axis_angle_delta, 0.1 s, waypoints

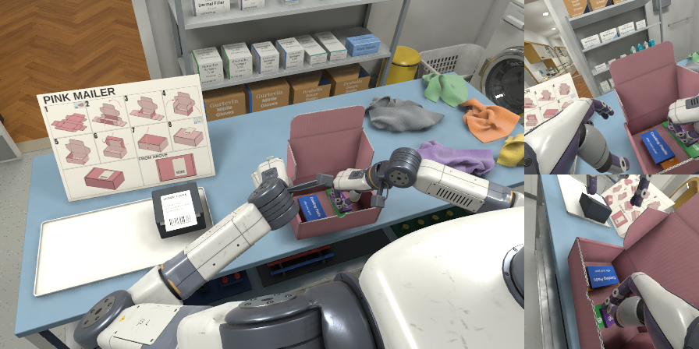R 520 -84 42, 2 0 -100, 67 74 1, 0, tips 15 49 121, 24 46 124, 6 47 123, -10 43 56, -22 42 51. L 506 85 175, 27 -33 -90, -96 -7 -26, 80, tips 15 1 124, 23 -94 126, 7 -95 125, -10 -40 66, -22 -39 60. Base. Camera -34 267 833, 66 -15 -74, -21 -98 1

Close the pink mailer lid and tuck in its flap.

right position: -0.2 -0.2 -1.2; rotation: -0.16 0.99 -0.02 1.0; gripper: 0.1; thumb: 0.6 3.2 -2.1; index: -0.7 -1.8 -1.0; middle: -0.2 -1.9 -1.2; ring: 0.0 0.0 0.0; little: 0.0 0.0 0.0
left position: 0.1 1.8 2.8; rotation: 0.83 0.14 0.55 5.8; gripper: 8.0; thumb: 0.0 -0.1 0.0; index: 0.0 0.0 0.0; middle: 0.0 0.0 0.0; ring: 0.0 0.0 0.0; little: 0.0 0.0 -0.2
base: 0.0 0.0 0.0
